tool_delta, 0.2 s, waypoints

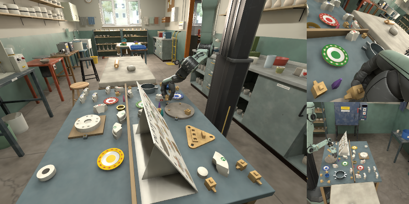R 92 403 804, -3 100 0, -60 -2 80, 23, tips 19 35 148, 30 78 150, 8 77 149, -13 52 67. Base. Camera 501, 0 48 88, 100 1 0

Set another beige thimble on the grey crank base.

R445484515502498507485t502515496i499492498m500493497r500500500 B500500500
